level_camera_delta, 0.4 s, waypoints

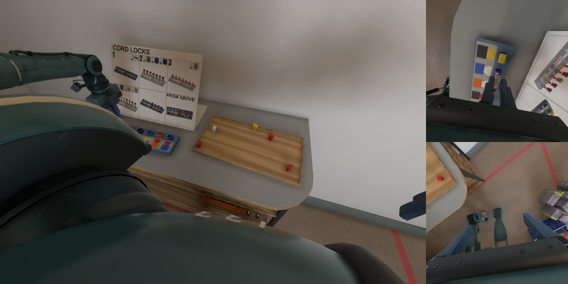R 336 250 51, 0 100 0, 77 0 -64, 110. L -387 434 522, 1 100 -1, 28 0 96, 13. Base. Head 40 48. Camera 1282, 0 74 67, 100 0 0

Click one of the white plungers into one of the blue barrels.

L500504501500499500487
